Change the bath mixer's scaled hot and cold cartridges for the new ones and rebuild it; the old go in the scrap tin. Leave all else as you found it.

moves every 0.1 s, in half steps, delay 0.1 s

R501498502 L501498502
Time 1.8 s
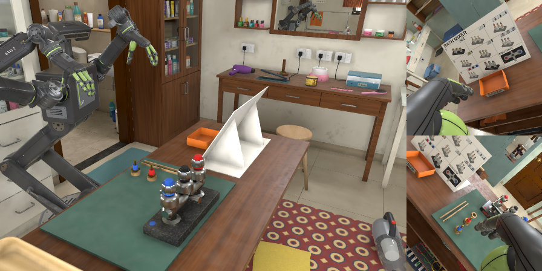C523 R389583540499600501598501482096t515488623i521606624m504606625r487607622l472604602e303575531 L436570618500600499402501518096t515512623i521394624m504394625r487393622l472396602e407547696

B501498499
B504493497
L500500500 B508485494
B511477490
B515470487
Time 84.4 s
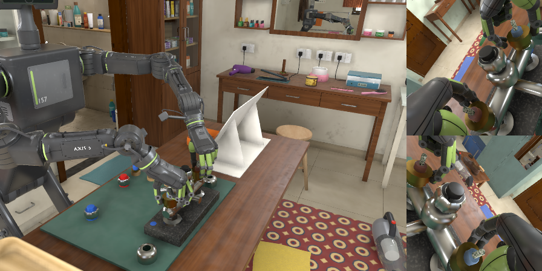C523 R483633437500600500600500505043t517515625i524573625m506573625r490540566l478540559e383585430 L505630484500600499451500587041t516479624i525420626m506425626r490460566l478461559e464565574

R468498529t500502500 L483498466i500502500
R477496559 L452494462m500498500
R495498570 L438492476m500499500
R510498558i500492499 L437494491t509493500
R522498513t500499500i500497500m501493499 L470494517t508489500e504486516
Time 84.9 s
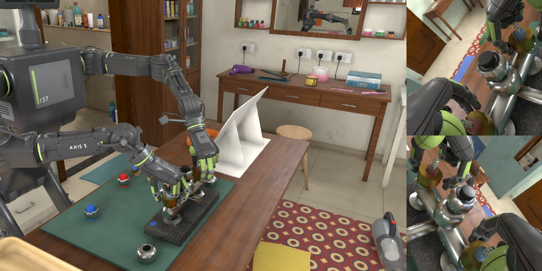C523 R480633445500600500600500505041t515521624i524575625m506579626r490540566l478540559e380587427 L502631478500600500450500587046t509488624i524427625m506427625r490460566l478461559e463565569

R529498479i500499500 L510498539t502496500
R518496451i500501500m500499500 L541500543t500499500
R501496432i500501500 L565502538t499501500m499506499
R485498448t494510499 L554504515m499509498
R472498487m500501500 L527502486t499501500i499507499m500503499
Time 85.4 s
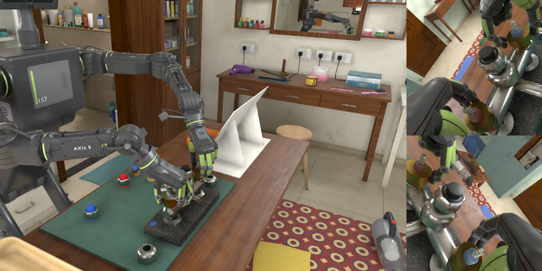C523 R483633437500600500600500505043t516515625i524573625m506573625r490540566l478540559e383586430 L505630484500600499451501587041t516479624i525421626m507425626r490460566l478461559e464565573

R468496530t500502500e477500483 L483496466i500502500m499500500
R477496559 L450494461m500499500
R495498570 L435494474i500499500
R510500556t500499500i500492499 L438494493t509492500e501480502
R522498513i500497500m500493499 L472494516t509489500
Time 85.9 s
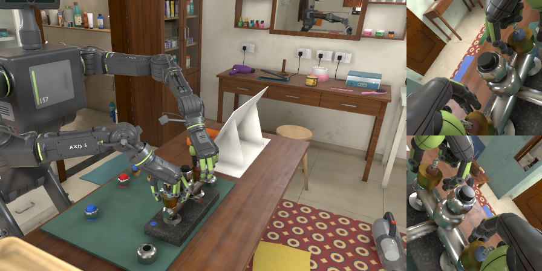C523 R480632445500600500600500505041t515521624i524575625m506579626r490540566l478540559e380586427 L501631478500600500450500587046t509488624i524427625m506427625r490460566l478461559e463565569

R530498477i500499500 L512498538t503496500
R520498448i500501500m500499500 L540500541t500499500m500501500
R501496432t496504500i500501500 L562502537t498501500m499506499
R484498450t494510499m500501500 L554504515i499504500m499508499
R471498489 L527502486t499501500i499507500
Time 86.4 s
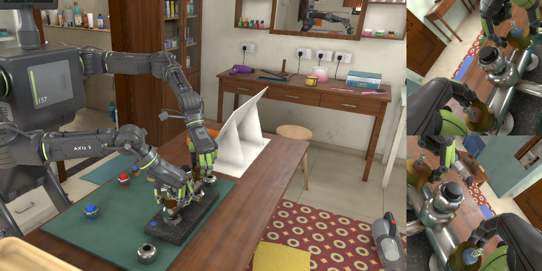C523 R483632437500600500600500505042t516516625i524573625m506573625r490540566l478540559e383586430 L505630484500600499451501587040t516478624i525421626m507425625r490460566l478461559e464565573

R468496530t500502500 L483496466m500500501
R477496559e492502496 L450494461i500501500m500499500
R495498570t501499500e515498512 L435494474
R510500556i500491499 L435494491t510493501i500499500
R522498513i500497500m501493499 L470496517t510489500e502484518
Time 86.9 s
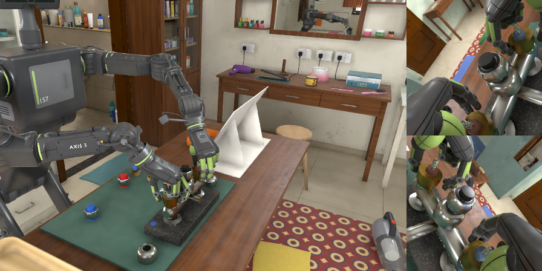C523 R480632445500600500600500505041t515521624i524575625m506579626r490540566l478540559e380586427 L502630478500600500450500587046t508488624i524428626m506427625r490460566l478461559e463564569

R528498477i500499500 L512498538t503496500e505496526
R518498449i500501500m500499500 L542500540t500499500
R503496431t496503500i500501500 L563502539t498501500m499506499
R492498443t493509500 L553504523m499508499
R487498475m500501500 L532500506i498507499m500503500
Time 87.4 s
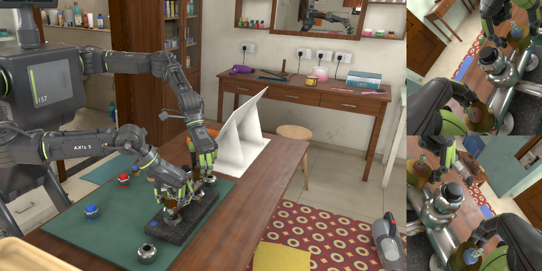C523 R483632437500600500600500505042t517515625i524573625m506572625r490540566l478540559e383585430 L505630484500600499451500587041t516479625i525421626m506425625r490460566l478461559e464564573

R487496492t500502500 L510496498m501500500
Rt501500500 Li500501500m500499500
hold
hold
Li500499500
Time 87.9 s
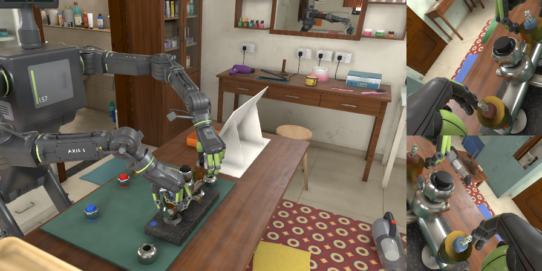C523 R482632434500600500600500506037t515521625i524573625m506573625r490540566l478540559e382585428 L509630484500600500450500587037t515480625i524427625m506427625r490460566l478461559e464566572

hold
R493498505 L499498496
R486496507 L497498491
R483498523 L482496479
R482498551 L457496464
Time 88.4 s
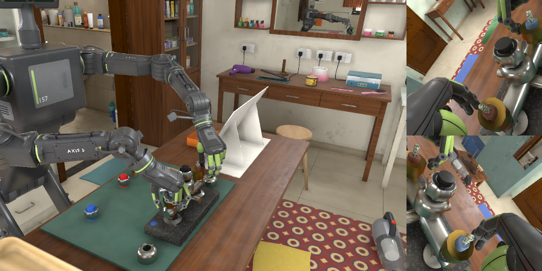C523 R481632435500600500600500506038t515521625i524573625m506573625r490540566l478540559e380585427 L509630483500600500450500587038t515480625i524426625m506427625r490460566l478461559e463566571

R491498569 L444496467
R505500568i501492500 L434496481e498478494
R515500537i500494500m500494499 L451496505t510490500
R524496491500500500500i500499500 L490496531t505492499
R524496461m500499500e523486515 L525498540t501498500
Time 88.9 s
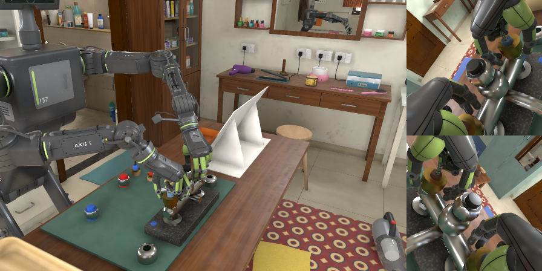C523 R481632446500600500600500505038t515521625i524573626m506574625r490540566l478540559e382587429 L498630479500600500450500587040t515481625i524426625m506426625r490460567l478461559e463561570

R510498435 L557500541
R491498435t493507499 L563502526t498501500m499510498
R477498466t494511499 L543504502t499501500i499508499m500507498
R468498512t498503499 L503498473m500501500
R471496549t500501500 L464494460i500501500
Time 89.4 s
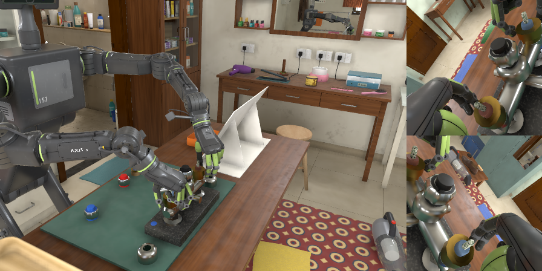C523 R482633435500600500600500505038t515520624i524573625m506573625r490540566l478540559e382585428 L509630484500600500450500587037t515479624i524426625m506428625r490460566l478461559e463565572

R485496565t501499500 L444494467
R505498566i500492499 L434494481t506496500m500499500e498476494
R517500536i500494499 L453494504t509490500
R526500491i500499500m500495499 L492496531t505493500
R524500461m500499499 L524502542t501498500
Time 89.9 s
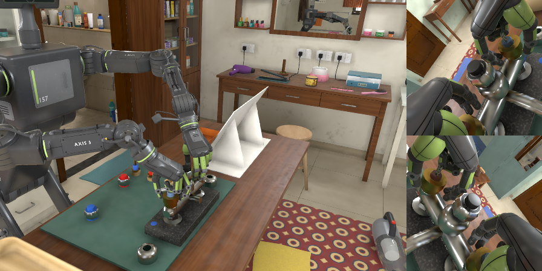C523 R481632447500600500600500505037t515521624i524572625m506574626r490540566l478540559e382586429 L498629478500600500450500587039t515481624i524427625m506427625r490460567l478461559e463561570

R509498435 L556502544t499500500
R491498435t493507499m500501500 L563504528m499509499
R477496466t495510499 L543504502t499501500i498508499m499507499
R470498511t499503500 L503500473m500502500
R471496549t501500500e485502488 L464496460i500501500m500499500
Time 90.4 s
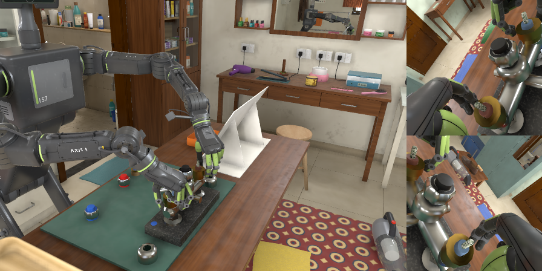C523 R482632435500600500600500505038t514520624i524573625m506573625r490540566l478540559e382586428 L509630484500600500450500587037t515479624i524426625m506427625r490460566l478461559e463565572

R485496565e505500502 L442494468
R505498566e524502519 L432494482i500499500e498476494
R518500538i500493499m501494499 L453494504t510490500
R526498491i500499499m500495499 L493496532
R524498461i500501500m500499500 L523500541t501498500
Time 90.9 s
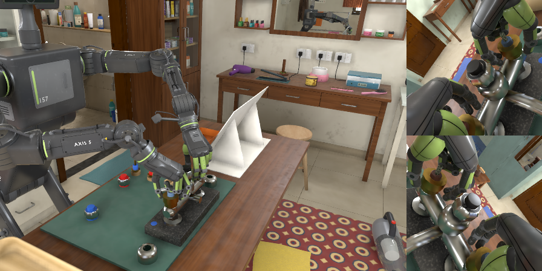C523 R481632447500600500600500505038t515520624i524573625m506574625r490540566l478540559e382586429 L498629479500600500450500587039t515481625i523427625m506426625r490460567l478461559e463561570

R509496435 L555502542t499501500m500505499
R491498435t493507500 L563504528i500501500m499510498
R477498466t494510499 L542502500i499507500m499507499
R469498509t499503500 L505498473i500505500m500501500
R470494547e488504491 L464496460i500501500e493492462
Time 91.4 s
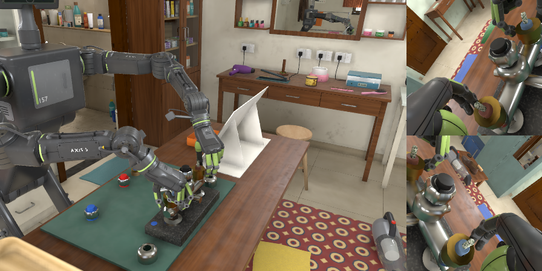C523 R482632435500600500600500505038t514520624i524574625m506573625r490540566l478540559e382586428 L509630484500600500450500587037t516480624i524426625m506428625r490460566l478461559e463565572

R485496565t501499500i500498500e503500503 L444494467m500498500
R505498568i500491499 L434492483t504495500i500499500
R518500538i500492499m501493499 L457494509t504489500
R527498492i500498500m500493499 L495496534
R524498461i500501500m500498499 L526500542t500499500
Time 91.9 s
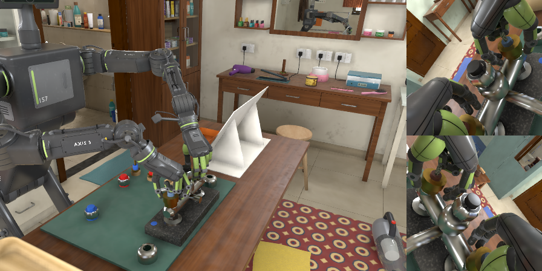C523 R481632447500600500600500505038t515521624i524572625m506574626r490540566l478540559e382586429 L498629479500600500450500587038t515480625i524427625m506427625r490460567l478461559e463560570

R510498433m500501500 L555500540
R491498435t494507500i500501500 L558502524m500509499
R475498466t495511499 L540504498i499508499
R468498512t499504500 L503498473i499504499m500501500
R472496546t500501500e488504491 L464496460i500501500e493490462
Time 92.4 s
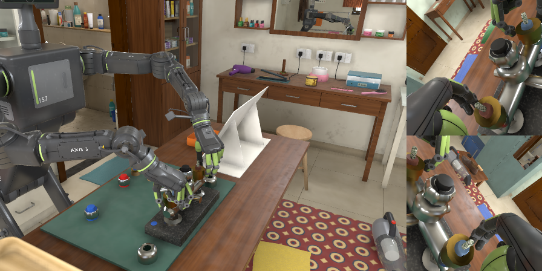C523 R482632435500600500600500505038t515520624i524573625m506574625r490540566l478540559e382585428 L509630484500600500450500587037t515479625i524427625m506428625r490460566l478461559e463564572

R487496564t501499500e506502504 L444494467i500499500
R505498566i500492499e523500517 L436492483m500499500
R516500539i500493499m500494499 L455494505t506490499
R527498492i500498500m500494499 L493496532t504493499
R524498461i500501500m500498499 L526500542t501499500
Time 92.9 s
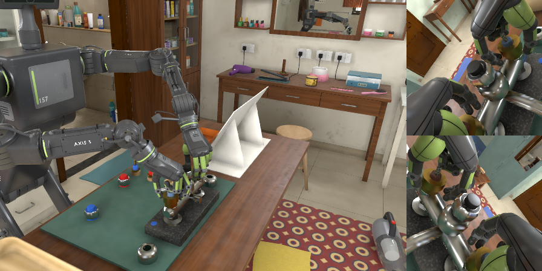C523 R481632447500600500600500505038t515521624i524573625m506575626r490540566l478540559e382586429 L498629478500600500450500587039t515480624i524427625m506426625r490460567l478461559e463560570

R510498435 L555502542m500504499
R491498435t493507499m500501500 L555502529m499509498
R477498466t494511499 L527498505t499501500i499508500
R467498510t498503500 L491492486i499505500m500501500
R470494547t500500501 L467492480i500502500e497486480
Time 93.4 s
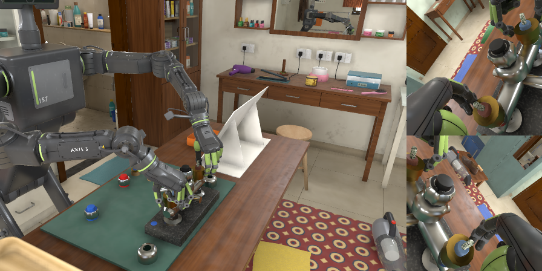C523 R482632435500600500600500505038t515520624i524574625m506573625r490540566l478540559e382585428 L507629485500600500450500587037t516480624i524426625m506428625r490460566l478461559e464563573

R486496567t501499500 L465494485i500500499m500499501
R505500568t501499500i501491500 L479496495
R519500540i500491500m501493499 Li500501500m500499500
R527498492i500498500m500495499 Lt501497500i500501500
R524498460m500499500 Lt501497500
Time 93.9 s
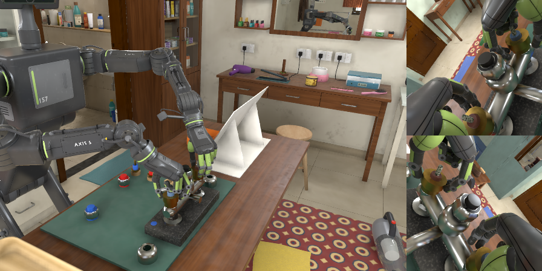C523 R481632447500600500600500505038t515520624i524573625m506574625r490540566l478540559e382586429 L502628481500600500450500587041t514482624i524426625m506426626r490460566l478461559e463560571

R508498433i500502500 Lt502497500i500502500
R495494438t495507499 Lm500502499
R485492476t497510499 Li500503500
R481492513t500504500 Lt501497500
R486494539t501501500e496496495 Lt501496500m500502500
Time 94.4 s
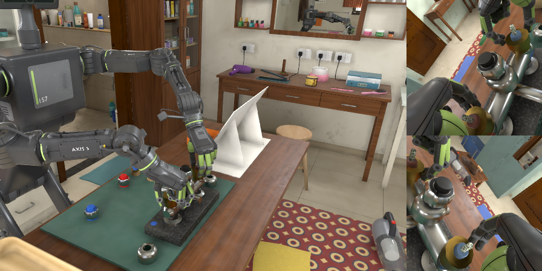C523 R483631436500600500600500505038t514520624i524573625m506573625r490540566l478540559e383585429 L502629481500600500450500587040t515481625i524426625m506426625r490460566l478461559e463560571

R493496541t501499500
R495496523 Lt501495499
Ri500498500 Li499503500
hold
Rt502502500
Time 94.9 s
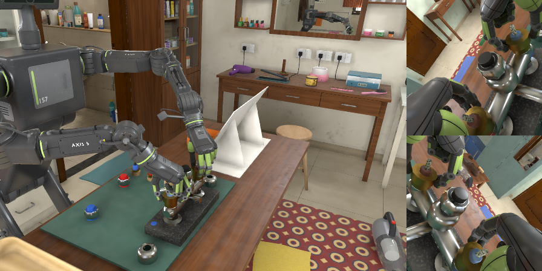C523 R481631442500600500600500505040t514519624i524574626m506574625r490540566l478540559e382585428 L502629481500600500450500587040t515481625i524426626m506426625r490460566l478461559e463560571

Rt502503500i500498499 Lt500495499
Rt502513498i499492498m500494498r500500498 Lt501486497i499508498m500506498r500500499l501500499
R498498501t502526494i498486497m500487496r500500497l501500498 Lt502474493i499514496m500512496r500500497l501500497
R498498501500494500500t503536488i498481496m499482494 L499498503500494500500t503464488i498520495m499517494
R498496501500484500500m499484494r500500497l501501497 L499496503500482500500r500500497
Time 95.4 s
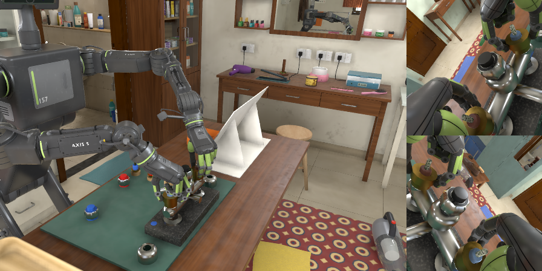C523 R481631442500600500600500505038t515520624i524573625m506572625r490540565l478540559e382585428 L502629481500600500450500587038t515480624i523427625m506427625r490460565l479461558e463560571

R498494501500476500500t504535488i498481495m499483494r500500497 L498492501502476499500r500500497l501499497
R498490501499474498500t504535488l500500498 L498490501501474497500i498519495
R498486501499476498500t504534488i498482495m500484494r500500497l500500498 L498486501499476498500r500500497
R498484501500478500500t503531490i498483496m500485495l500500498 L499486503500478500500t503468489i498517495m501514495r500500497l500500498
R499486503500484500500t503528491i498484496m500487496r500500497l500501498 L499486503500484500500t503470491i499516496m501513496l500500498
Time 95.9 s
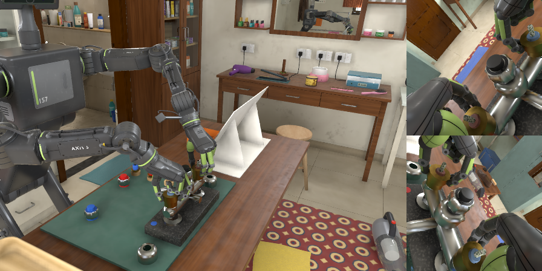C523 R481630442500600500597500525036t514521624i524573625m506572625r490540561l479540555e383585429 L502627481500600500434500575036t515479624i523428626m505428625r490460561l479460554e462556569

R497490503t503526493i498486497r500501497l500501498 L497492503t503472492m500512496r500499497l500500498
Rt502524494m500489497l500501498 Lt503473492i499515496l500499498
Rt502523494i499487497l500501498 Lt503474493i498514497m499511497
R498498501t502522494i499488497r500501499 Lt502475494r500499499l500499499
R498482501t502522495m500490497 L498478501t502476494i498513497m500510497l500499499
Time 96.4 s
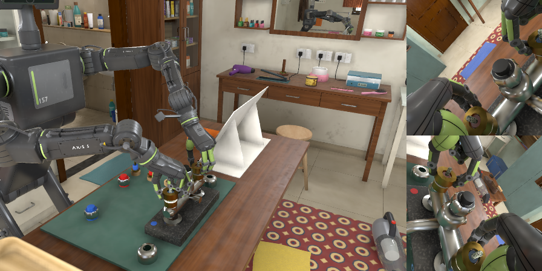C523 R481628442500600500595500532037t514521624i524573626m506572625r490541557l478542552e384584429 L502626481500600500429500570036t515479624i524428626m506428625r490460557l478459551e462554569

R496452501t502523494r499501499 L498448501r500499499e496476501
R491426499t503526493i498486497m500488496r499501499 L487428505500502500500t502477494r500499499e495460508
R480418492498502501500t503528492m499487496 L468430512500506500500t502476494r499498499
R460438476498508501500t503529491i498485496m499486495r500501499 L444458516500508500500t503473492i498515496m500512496
R435474460500514500500 L421506522500512500500t503472492i498516496
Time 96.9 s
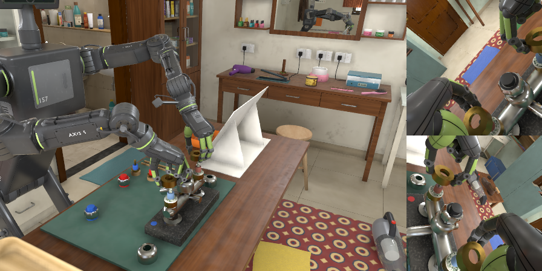C523 R480615441500600500595500531037t514521624i524573625m506572625r490542556l478542551e383578427 L499613482500600500430500572037t515479624i524427626m506428625r490458556l478458551e461547572

R417500447502518499500 L411544524500514500500t503471492
R411508441501518502500e413506453 L410562522500514500500t503470491m500513496e505512515
R413508442501518502500e414500461 L416568522501514502500
R415508446500518500500e412502468 L419570523501514502500
R421508452500516500500e424502477 L420572525500514500500t503471492
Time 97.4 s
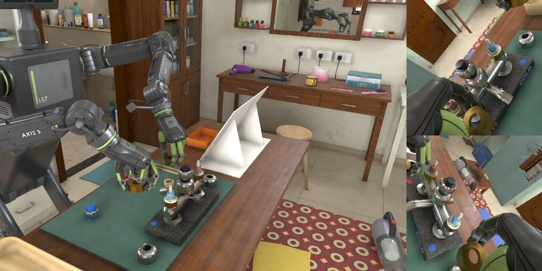C523 R459613426500600500599500516036t514521624i524573625m506572625r490543556l478542551e361578414 L477624487500600500440500580036t515479624i524427626m506428625r490457556l478458550e462547578

R435504460501514502500t503528492i498485497m500487496e437498484 L423572523500514500500
R456504473501510502500 L431578521501512502500
R481500490t503527492i498486497m500488496 L446578515501508502500t502473492i498515496m500512496
Rt503526493 L467572510498506501500
Rt503525493 L486562507t502474493i499514497m500511497
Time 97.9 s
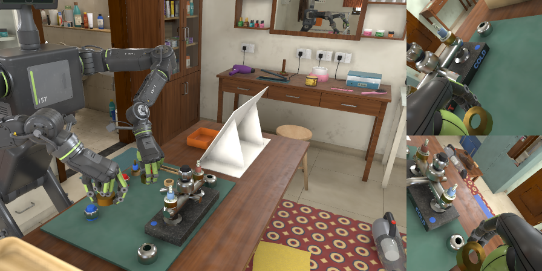C523 R444615417500600500600500505036t514521624i524573626m506572625r490543556l478542551e345578410 L458646492500600501449499586036t515479624i524427626m506428625r490457556l478458550e464561578

Rt503524494i498487497m500489497 L495542504
Le498508490
Rt503523494 L499500503
Ri499487497
Lt502475494
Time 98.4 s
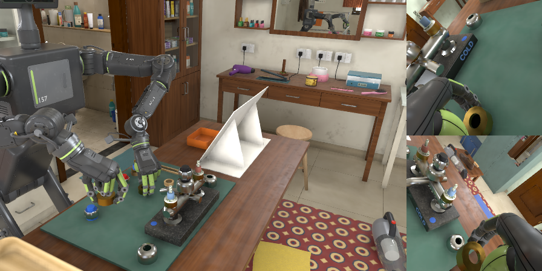C523 R444615417500600500600500505037t514521624i523573626m506572625r490543556l478542551e345578410 L456655493500600500450500587037t515479624i524428626m506428625r490457556l478458550e464569578

Rt502525493i499486497m500488496 Lt502476494i498513497m500510497
Rt502526493
R501496504 Lt502476494
hold
Lt503474493i498514497m500511496
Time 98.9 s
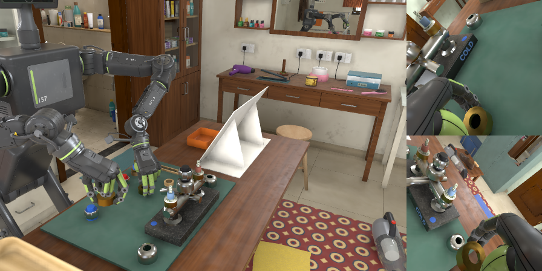C523 R444615417500600500600500505036t514521624i524573626m507572625r490543556l478542551e346578410 L456655492500600500450500587037t515480624i524428626m506428625r490457556l478458550e464569578

hold
hold
Lt501486497i499507498m500506498
Rt503525493 L499494504t499500500i501500500m500500501
L499472504t500502500i500498500m500498500
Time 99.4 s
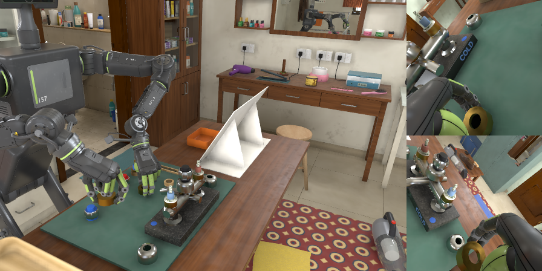C523 R445615417500600500600500505036t514521624i524573626m507572625r490543556l478542551e346578410 L456655492500600500450500587037t516480624i524428625m507428625r490457556l478458550e464569578

L503442501t500504500i500496500m500496500
L504420494t500507500i499492500m500492500r500501502l500501501
L507414485502502499500m500493500r501503503l501502505e495430491
L516414469502506499500t500503500i500496500m500496500r500501505l500501504e490426478
L525420453500508500500r500501503l501502504e487436469
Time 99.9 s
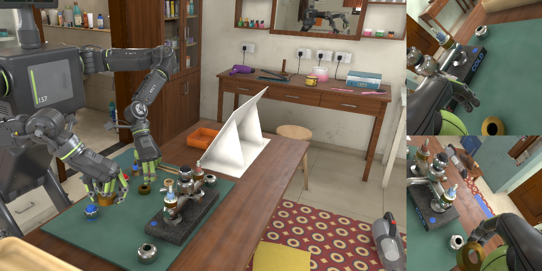C523 R445615417500600500600500505037t514521624i524573626m507572625r490543556l478542551e346578410 L457640491500600500451500587052t515487625i524420626m507420626r490458557l478460552e464557578

L533430439500508500500i500501500r500500502l500501504
L537440431500510500500r500499504l501501504
L538446429500512500500r500499504l500499503
L539448426500512500500l501500502
L539456424500512500500r500500502
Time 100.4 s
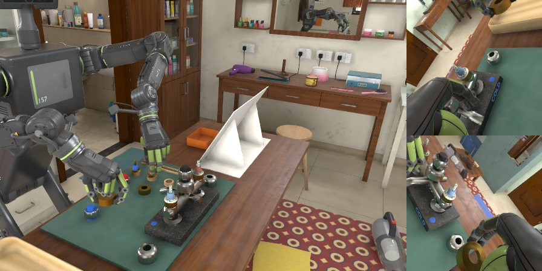C523 R445615417500600500600500505037t514521624i524573626m507572625r490543556l478542551e346578410 L466622473500600500459500591052t515487624i524420626m507420625r490458563l479461558e460545567

L540464422498512501500r500501501
L543474419498512501500
L544484421499512498500r500501501
L538492429499512498500
L529494445497508499500
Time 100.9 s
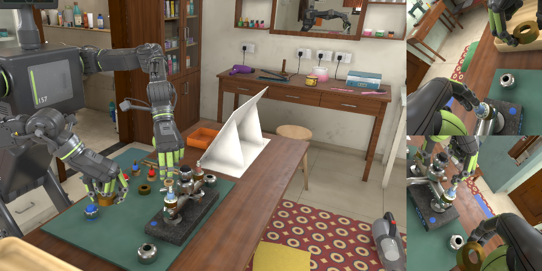C523 R445615417500600500600500505037t514521624i524573626m507572625r490543556l478542551e346578410 L478613451500600501469499595052t515487624i524420626m507420625r490459565l479461559e455555548

L518496472497504499500
hold
L500498506
hold
hold
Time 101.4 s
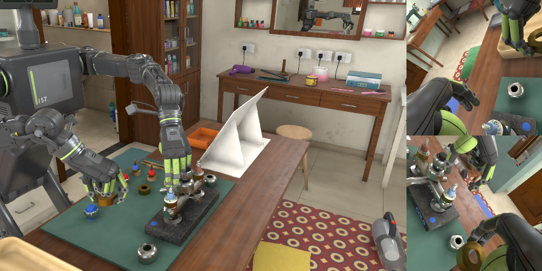C523 R444615417500600500600500505037t514521624i524573626m507572625r490543556l478542551e346578410 L483613443500600500473500596052t515487624i524420626m507420625r490460566l479461559e449561537

hold
hold
L498498505
hold
hold
